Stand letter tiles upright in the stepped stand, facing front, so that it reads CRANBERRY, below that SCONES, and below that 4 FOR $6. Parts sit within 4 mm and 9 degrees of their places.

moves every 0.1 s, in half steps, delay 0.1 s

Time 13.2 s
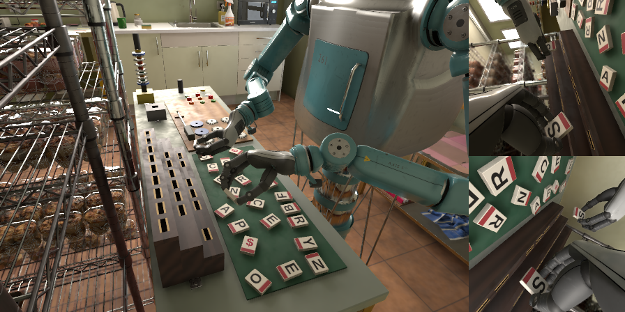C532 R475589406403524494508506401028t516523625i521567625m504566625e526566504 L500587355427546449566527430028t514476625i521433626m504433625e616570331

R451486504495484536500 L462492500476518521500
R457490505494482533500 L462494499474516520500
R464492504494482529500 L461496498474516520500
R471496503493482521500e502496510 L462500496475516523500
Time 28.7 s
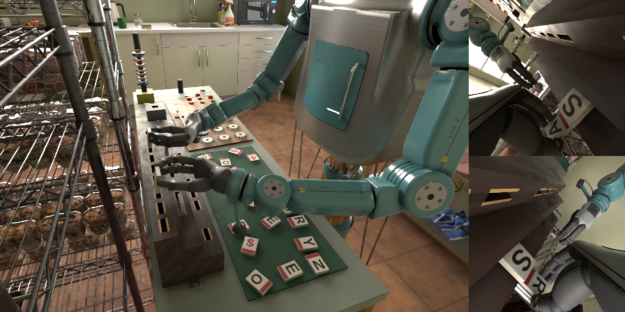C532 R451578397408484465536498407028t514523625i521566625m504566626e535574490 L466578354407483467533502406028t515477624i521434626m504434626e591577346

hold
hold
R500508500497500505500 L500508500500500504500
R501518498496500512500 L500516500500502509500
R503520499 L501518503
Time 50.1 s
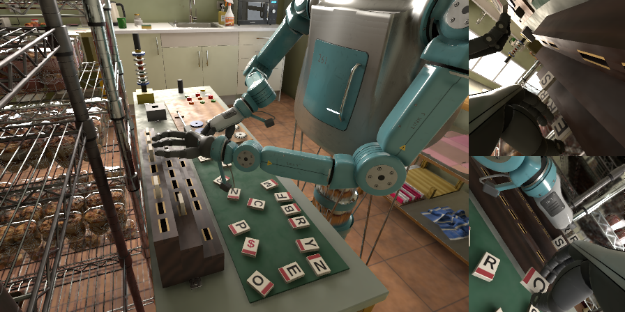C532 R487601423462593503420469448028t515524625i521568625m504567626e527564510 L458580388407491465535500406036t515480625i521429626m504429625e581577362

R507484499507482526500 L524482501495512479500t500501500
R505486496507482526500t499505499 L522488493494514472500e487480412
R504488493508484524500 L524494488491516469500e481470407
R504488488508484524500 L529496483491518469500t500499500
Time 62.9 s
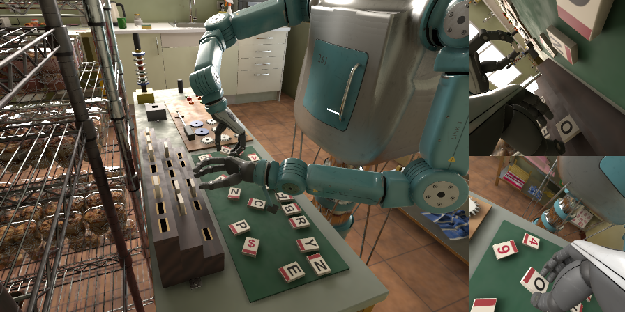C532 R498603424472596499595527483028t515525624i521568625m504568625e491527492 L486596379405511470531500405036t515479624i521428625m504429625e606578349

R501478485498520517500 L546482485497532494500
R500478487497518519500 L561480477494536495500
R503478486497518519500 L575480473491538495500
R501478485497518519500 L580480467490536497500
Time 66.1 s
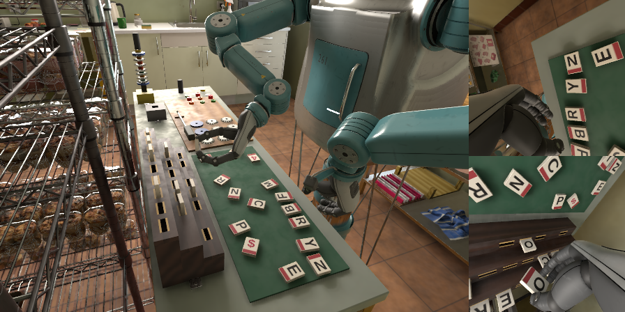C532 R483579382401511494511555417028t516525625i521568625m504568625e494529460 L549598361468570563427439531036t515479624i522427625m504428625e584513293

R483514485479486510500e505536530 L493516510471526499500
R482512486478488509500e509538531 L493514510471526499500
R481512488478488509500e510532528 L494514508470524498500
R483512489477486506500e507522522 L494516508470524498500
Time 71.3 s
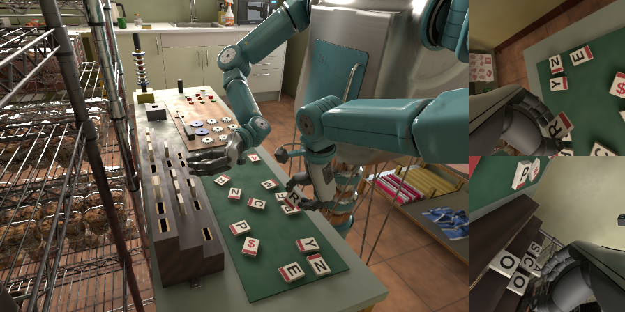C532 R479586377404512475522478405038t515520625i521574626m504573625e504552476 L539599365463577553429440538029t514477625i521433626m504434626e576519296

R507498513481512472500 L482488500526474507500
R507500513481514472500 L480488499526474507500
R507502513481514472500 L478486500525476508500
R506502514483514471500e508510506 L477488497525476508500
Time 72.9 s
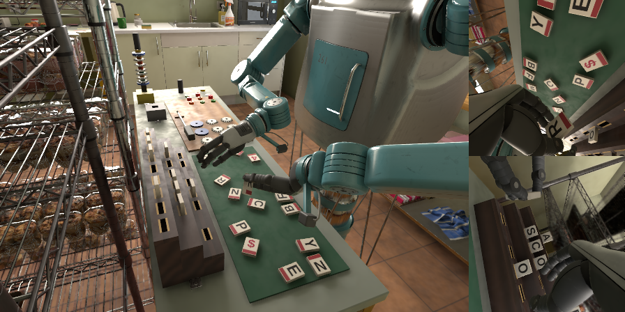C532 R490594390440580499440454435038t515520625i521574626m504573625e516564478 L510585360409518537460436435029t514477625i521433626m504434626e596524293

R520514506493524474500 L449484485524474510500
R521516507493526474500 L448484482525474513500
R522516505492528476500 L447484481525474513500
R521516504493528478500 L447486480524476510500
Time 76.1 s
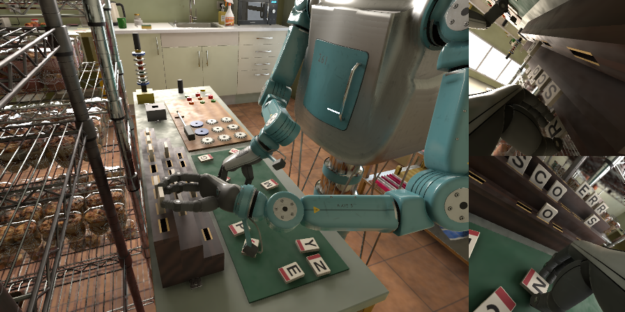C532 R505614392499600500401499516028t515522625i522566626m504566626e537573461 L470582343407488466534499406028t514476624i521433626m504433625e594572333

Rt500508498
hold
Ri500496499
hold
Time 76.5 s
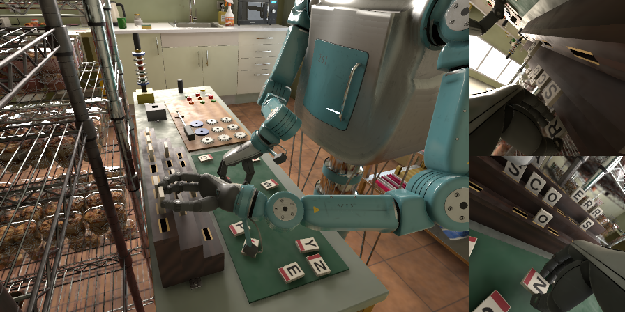C532 R505613392498600500401498516028t515523624i521566625m504567625e536573461 L470582343407487467534499406028t514476624i521433626m504433625e594572333

R501494498504498505500 L498502499500500496500
R501488498506494510500e488496496 L496502500499498493500t501497500i500502500
R501484498510490516500 L497502501499500493500t500499500i500501500m500501500
R498480499512488520500 L497504501500500496500t500501500i500499500m500499500
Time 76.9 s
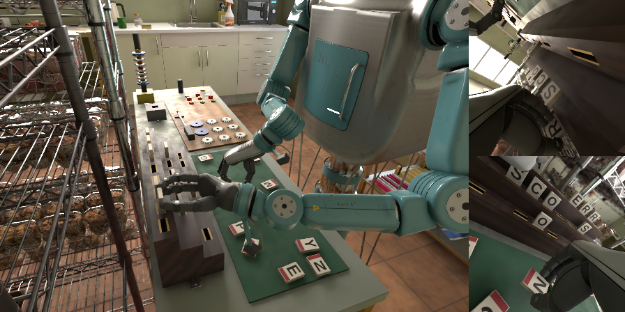C532 R504611392491600504401491511028t515523624i521566625m504567625e535572460 L470583343406491466534497406029t515477625i521433626m504433625e594571331

R496478498513486518500 L500502500t500501500m500498500
R496478500513486518500 Lt500502500i500498500m500498500
R495480502514486521500 L508496502t500502500i500497500m500497500
R493480501514486521500 L516490504
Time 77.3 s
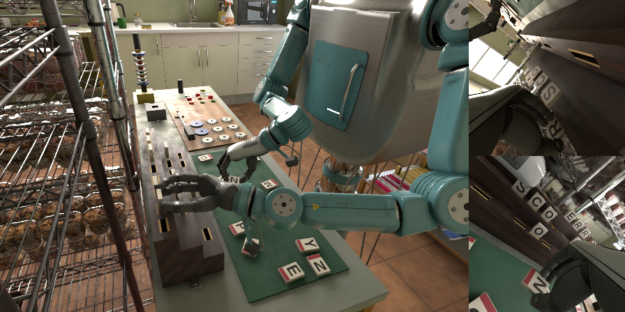C532 R503606392474596513403474498028t515523624i521566625m504567625e532571459 L471582343406492466534497406034t514479625i521430626m504430626e594571330

R490480502515488519500 L525478508t500499500i500497500m500497500
R487480503513488518500 L532470512498500499500t501500500i500497500m500497500
R487480503512488520500 L531478509488500496500
R485480503514486521500e499500506 L528486508478500491500
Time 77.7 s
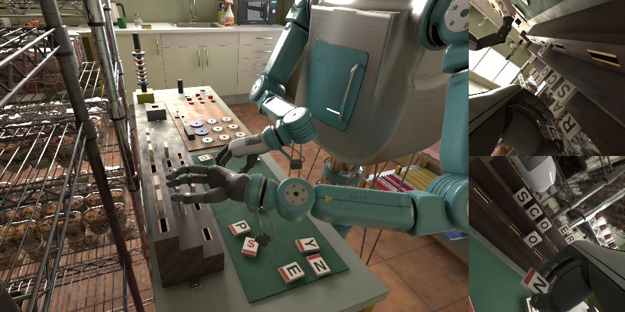C532 R500601393459589520409461486028t515523624i521566625m504567625e529569459 L477578345406492466534491407037t515479625i521427626m504427626e600569326

R483480502515486519500e507506508 L531494509469500486500t500501500
R483480502515488519500e506506510 L537496510468498483500
R482482504515488519500e505506512 L544500511470498480500
R482482504515488519500e504506513 L546504510472500476500
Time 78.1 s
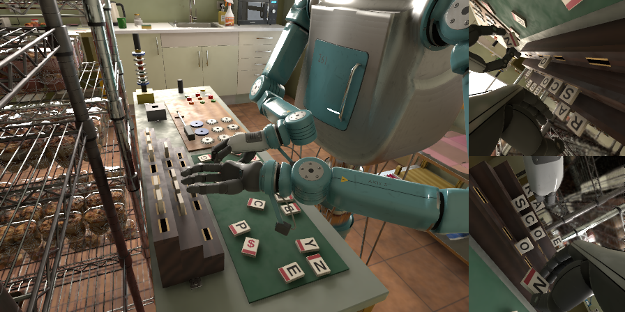C532 R496597394447581524416452474028t515523624i521566625m504567625e530571461 L484577347406496467533469411038t515480625i521427626m504427626e601557312

R480482503512488520500e503506515 L549508510474502473500
R480482503514486521500e502504517 L549512510476502472500
R479482505515486519500e492500516 L547514509477504470500
R478482504515488519500 L546514508480506469500
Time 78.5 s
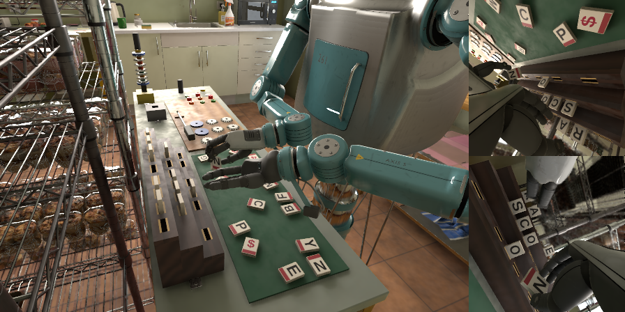C532 R490592395432568526428444460028t515523624i521566625m504567625e530571464 L496580350406511468521445419038t515480625i521427626m504427626e598545302

R476484503515488519500 L541516503483508468500
R476484503515488519500t499506499m501498499 L537518503483510467500
R479484502515488519500 L532518503485512468500
R479484502516486517500 L529518501488514467500
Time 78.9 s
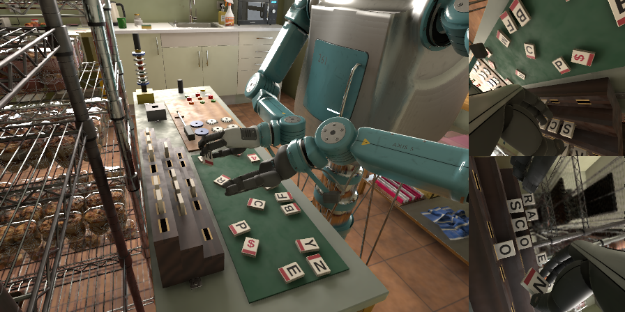C532 R486588396422556527439440449028t514523624i521566625m504567625e525569467 L503584350408527472503434425038t515480625i521427626m504427626e595536297

R477486501516486517500 L525518499490516468500
R477488501516488517500 L523518499490516468500
R479490501516488517500 L520518497490516468500
R479490501516486517500 L515518497491518469500
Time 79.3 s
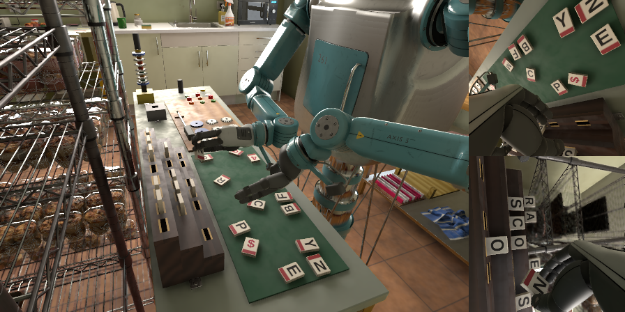C532 R480585396412541524454440434028t513523624i521566625m505567625e521567471 L509589350415549481475430433038t515480625i521427626m504427626e590530295

R480490499516486517500t501506499 L513518497491520469500
R483492498518488518500 L509518496491520469500
R484494496518488518500 L507518495491520469500
R484494496516486517500e477482510 L506518497493522470500
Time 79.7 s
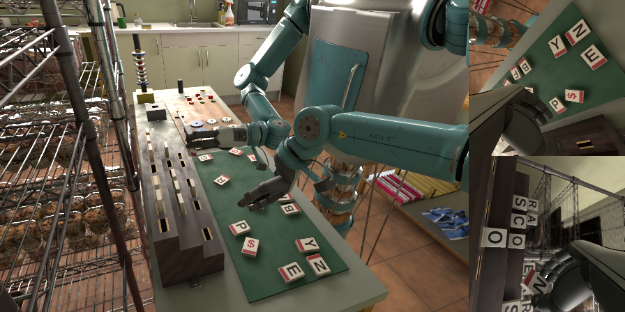C532 R477583395406527521467443425028t514523624i521566625m505567625e517564473 L511593349424564489453434442038t515480625i521427626m504427626e583527296

R485496494517486515500 L506518497492522471500
R487498495517486515500 L505516496492522471500
R490500493517486515500 L503516495492524471500
R491500491517486515500 L500518496491524473500
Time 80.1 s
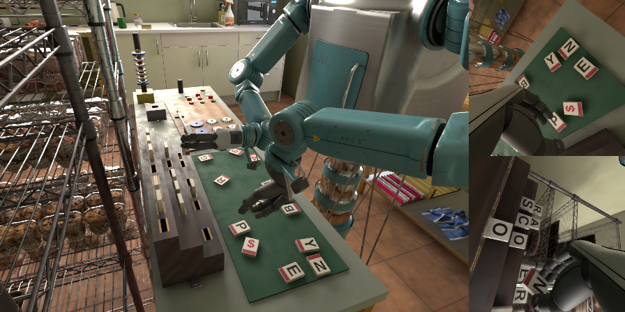C532 R474582393402514513482450415028t514523624i521566625m505567625e512561476 L513597349438578497431443455038t515480625i521427626m504427626e575526298

R491502491518486514500 L500518496491524473500
R491504491518486514500t502506499 L500516496491524473500
R495506488518484514500 L498516495491524473500
R495506488518484514500 L497518496491524473500
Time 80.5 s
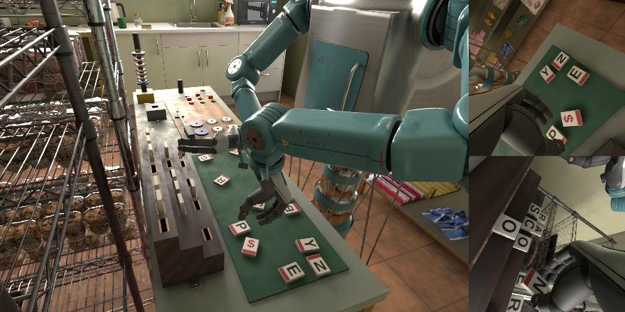C532 R472582391400502503496461408028t515523625i521566625m505567625e510558477 L513602348455589502414457473038t515480625i521427626m504427626e566527303

R495508488518484514500 L497516496491526473500
R495510488518484514500 L499516497492526476500
R495512488518484514500e482482500 L498516499492526476500
R495510488518482514500 L496516498490526475500
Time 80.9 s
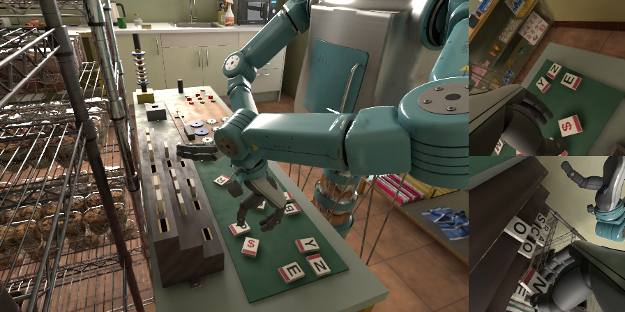C532 R471584388401492491510474404028t515523625i521566625m505567625e506555478 L514605347473596503404473493038t515480625i521427626m504427626e556529310

R492512489517482511500 L496516498490528477500
R491514491517482511500 L496516498491528478500
R488512492517482511500 L497516501491528478500
R486514493517484511500 L497516501491526478500
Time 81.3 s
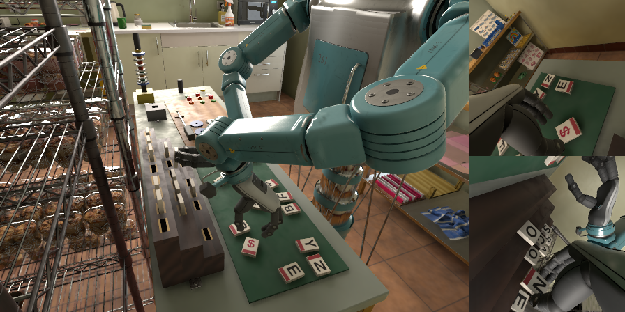C532 R469586385404485477525488404028t515523625i521566625m505567625e503552478 L514609347491600501401491514038t515480625i521427626m504427626e548531320

R485512494513486509500 L497514501491522482500
R490510497510488507500 L497510501493518487500
L500504500497510494500
R498502499502498501500
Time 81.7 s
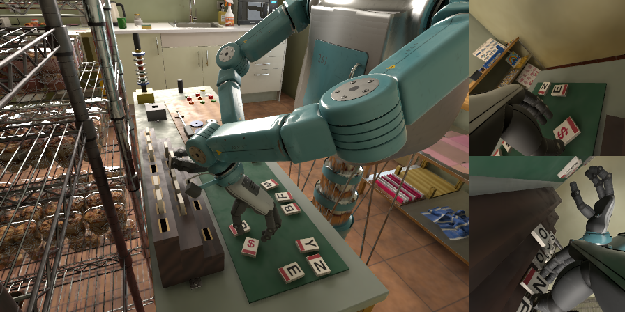C532 R467588384407482468533496406028t515523625i521566625m505567625e501549479 L514611347501600497404502527038t515480625i521427626m504427626e543533327

hold
hold
R502508501500500504500 L500516500
R503516499498500508500 L498530499
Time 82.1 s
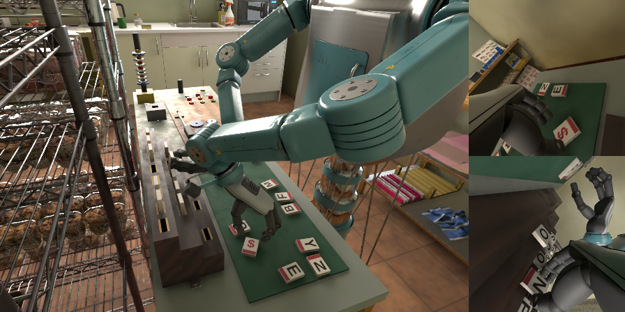C532 R467588384407481468534497406028t515523625i521566625m505567625e502550478 L514612347501600497404502527038t515480625i521427626m504427626e543533327

R503516499498500508500 L500532500
R502512501498500504500 L499524502
R503506504 L500518500
R503504506501500498500 L498512499t500496500i500504500m500503500
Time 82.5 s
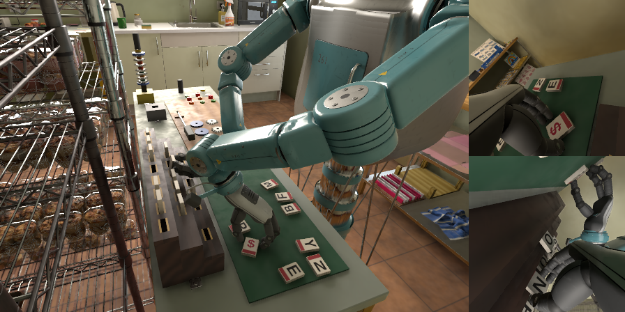C532 R468591384408477468534497406028t515523625i521566625m505567625e503552476 L514618347501600497404502527038t515480625i521427626m504427626e543536330

R500504504506500492500 Lt500494500i500507500m500506500
R496506498512500486500
R496502495510500489500 L502504501t500495500i500507500m500506500
L503500499t500499500i500502500m500506500
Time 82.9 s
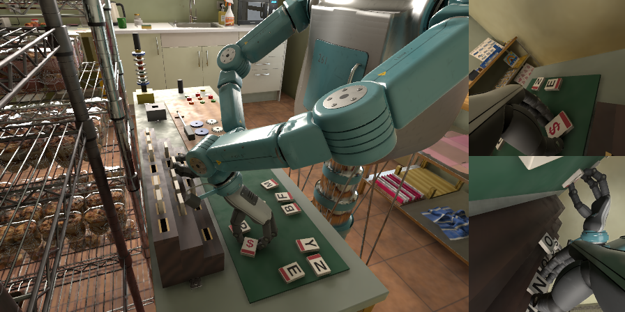C532 R467592384407485467534500406028t515523625i521566625m505567625e502550479 L513618347500600497404501527029t515477625i521433626m504432626e543536330

L503484499t500498499i500503499m500501499
L500470500t500494499i500504499m500501499
L500474500t501493499i500504499m500500499
R500500500 Lt501493499
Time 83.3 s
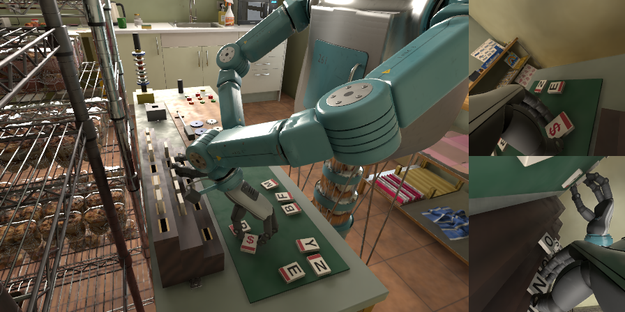C532 R467592384407486467534500406028t515523625i521566625m505567625e502550479 L514613347501600497404501527028t515477625i521434626m504433625e543534328

L500498500
hold
R500500500501500498500 L499498502500498500500
R498500499504502497500 L499494502498492504500
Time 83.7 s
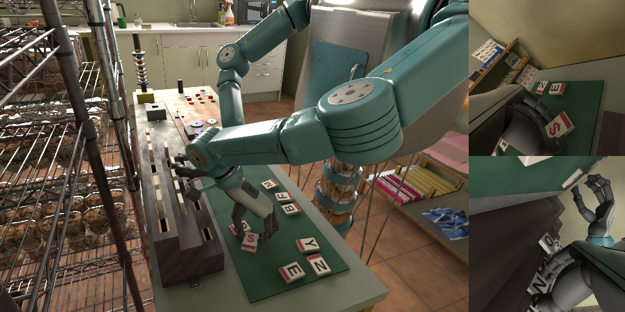C532 R467592384407487467534501406028t515523625i521566625m505567625e502550479 L514613347501600497403501526028t515477625i521434626m504433625e543534328

R497502496505502494500t500505500i500497500 L501488503498484508500e506486485
R497504496t500502500i500499500m500499500 L501482503498474512500
R498504499502500496500t500499500i500501500m500501500 L500478504496468516500
Rt500499500m500502500 L500476509495468518500
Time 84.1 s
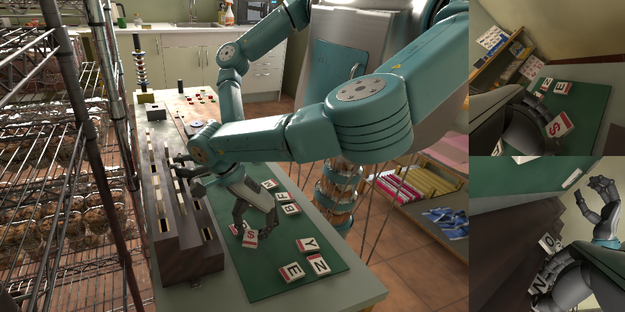C532 R467593384406490467533502406030t515522625i521567626m505567625e502549479 L513609348491599493401492507028t515477625i521434626m504433625e545531323

R502500501t500498500i500502500m500502500 L498474512494468520500
R507496504t500498500i500503500m500503500 L496474516494468520500
R514490507 L495474518494468520500
R524478510t500500499i500503500m500502500e492490516 L493474521493468521500
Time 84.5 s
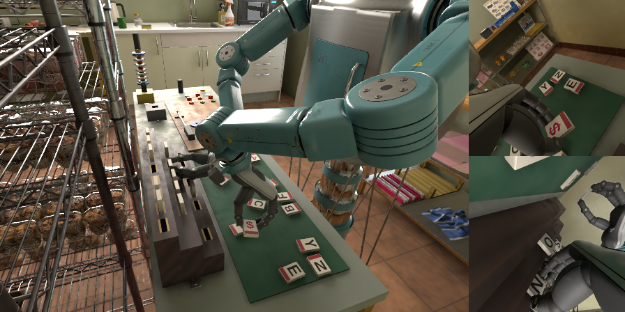C532 R469591385406491467533502406035t515520625i521570626m504570625e501549480 L512603351479597485404477484028t515477625i521434626m504433625e549529318

R530470511t500501500 L493474523493470521500
R526474511502496492500m500501500 L492472525495472522500
R516482513504494484500t500501500 L491472527494472524500
R508486515506492480500 L489474530493472526500
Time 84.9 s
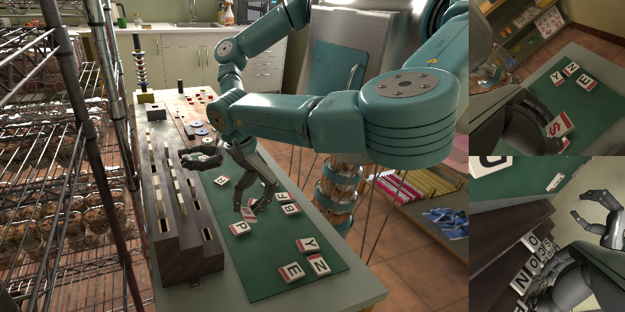C532 R473587387406497465535501406035t515521625i521572626m504571625e499545486 L510598356468592476413462468028t515477625i521434626m504433625e550527315

R505486521506490480500 L487474534493472526500
R502486526506490480500 L485472537495474527500e491486504
R500486531507490479500 L484472539495474527500
R497484537508490480500 L483474541494476529500
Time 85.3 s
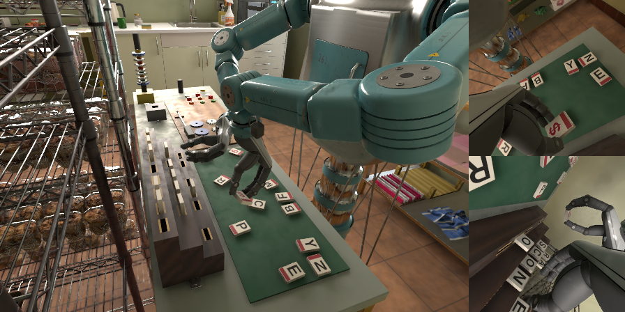C532 R474584393411514458543500410034t515522624i521572626m504571625e496538494 L506591364455582463433442453028t515477625i521434626m504433625e548525316

R495484540508490480500 L482476543494476529500
R493482544507490479500e494450551 L480476544496478529500
R491482547508490480500 L479478545495478531500
R491482552508490480500 L477480549496480534500
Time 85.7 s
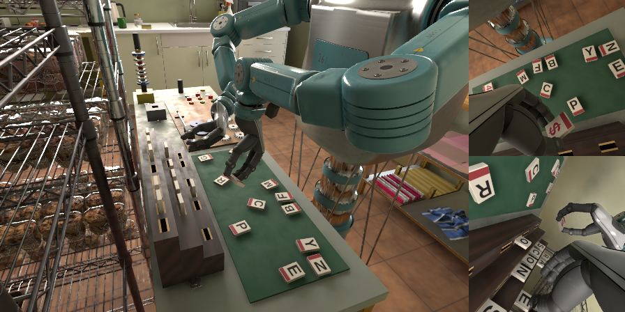C532 R473582401416528453548498412034t515522624i521572626m504571625e495528506 L502586372446570454453429447028t515477625i521434626m504433625e544525321

R489482555508490480500 L475482552498482535500
R489484555510490480500 L475484552499484533500
R489486555511490483500 L473488552500486534500
R492486554511490483500 L471492552502488535500
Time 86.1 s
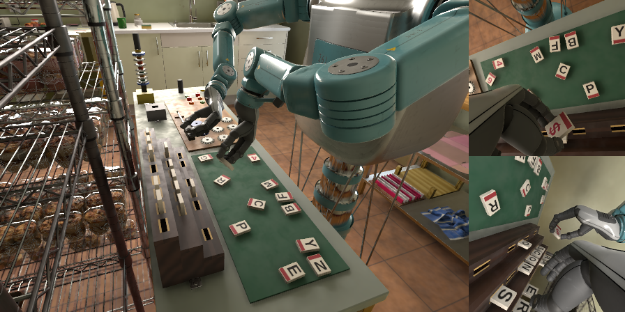C532 R472579413425543450554497416034t515522624i521572626m504571625e499520518 L496582383437555446479420444028t515477625i521434626m504433625e539527330

R493486553511492483500 L469496551506490537500
R494488551510492485500 L469502551508492538500
R496488552510492485500 L468506549510496537500
R498490555513492484500 L467510546513498536500
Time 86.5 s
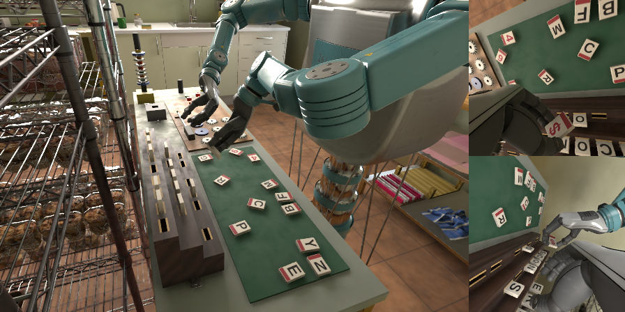C532 R471576426435557450560497420034t515522624i521572626m504571625e506516528 L488582395426537444508422438028t515477625i521434626m504433625e536531339

R501490555513492484500e530492533 L469514543516500535500
R503490555513492484500 L469518538519502532500
R506492559515492483500 L469520534520502531500
R506492555517492484500 L471522530523502530500e512528508
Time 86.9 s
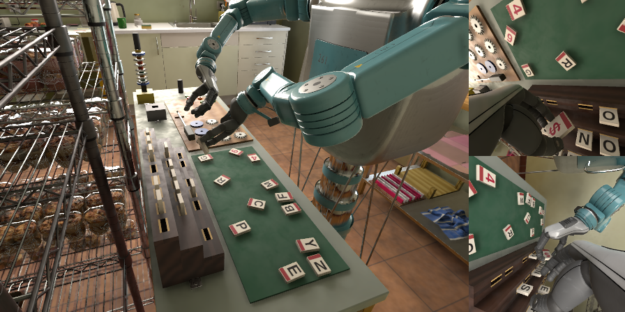C532 R472575437444568452564498423034t515522624i521572626m504571625e512514535 L481584402419528448523433429028t515477625i521434626m504433625e538538343

R509494552517492484500 L473524526526504529500
R511494548519494485500 L474524520527506525500
R511494544519494485500 L476524517528506524500
R512496538519494485500 L477524515531506523500
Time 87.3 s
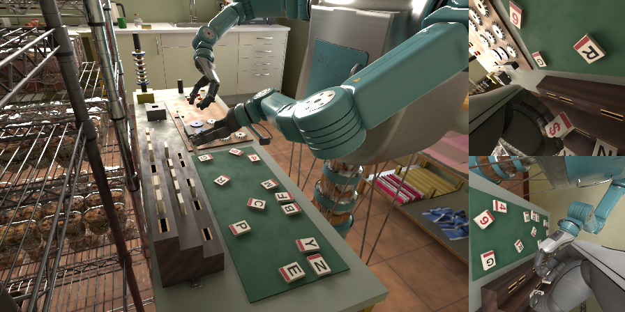C532 R475574448455579459567500426034t515522624i521572626m504571625e515510538 L475589407413521455532454417028t515477625i521434626m504433625e541545344

R511498535521494486500 L477524510532504521500
R509496530521496486500 L478520507533504519500
R510498525521496486500 L479518505534504517500e523528499
R507498517520496488500 L480518503535504516500e522524500
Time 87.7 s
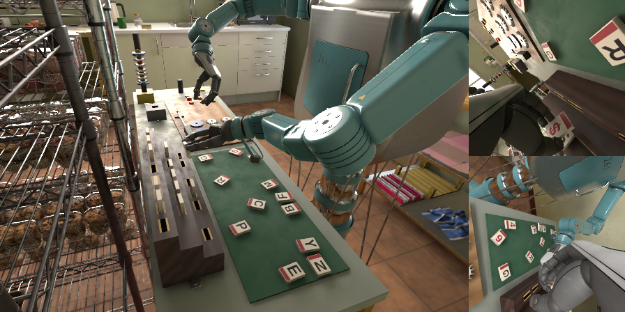C532 R478573455466590472571504429034t515522624i521572626m504571625e515508538 L470594410409518463535484408028t515477625i521434626m504433625e547552344

R505498512520498488500 L482516500534504513500
R503498506517498489500 L486512497528502510500
R501500503514498491500 L490508497523502507500
hold
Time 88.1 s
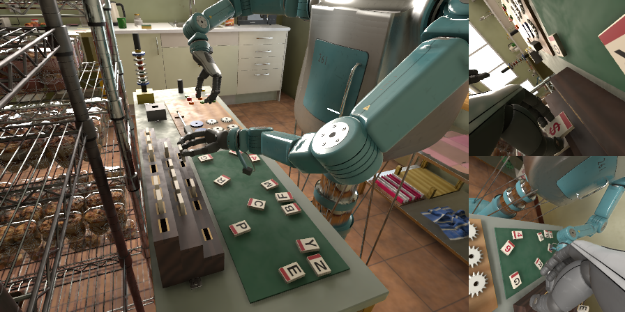C532 R478573457473595482572507431034t515522624i521572626m504571625e512507535 L467596410407519468534505406028t515477625i521434626m504433625e551557344

L498502499504500502500
hold
hold
L500506500
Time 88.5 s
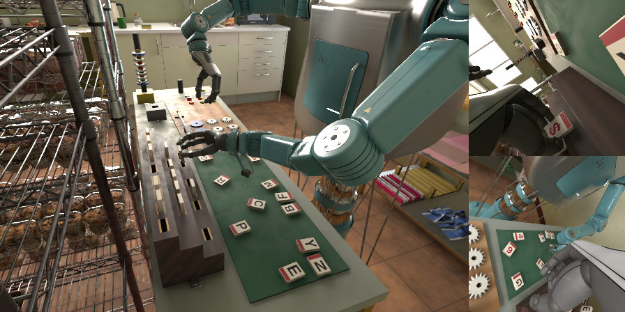C532 R478573457473595482572507431034t515522624i521572626m504571625e511507535 L467596410407519468534505406028t515477625i521434626m504433625e552557345

L500514500
L500516500
L498510499
L497506496
